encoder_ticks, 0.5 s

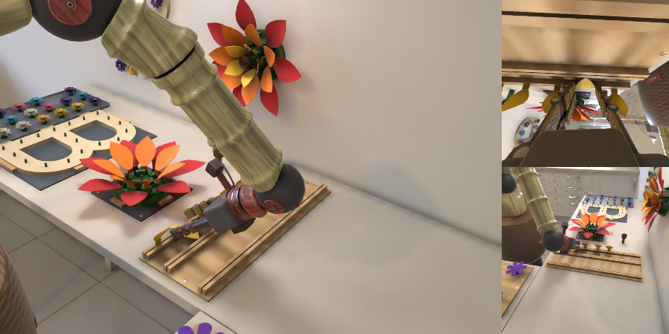R joints 29 21 53 68 36 77 23, 509 -85 33, -15 74 -65, -96 -26 -7, 43. Torso joints 216. Base. Camera 53 -737 647, 59 62 -51, 74 -66 6
2382,2282,2656,2824,2459,2928,2305,43,216,0,0,2048

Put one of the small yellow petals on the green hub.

2382,2282,2656,2824,2459,2928,2305,27,216,0,0,2048
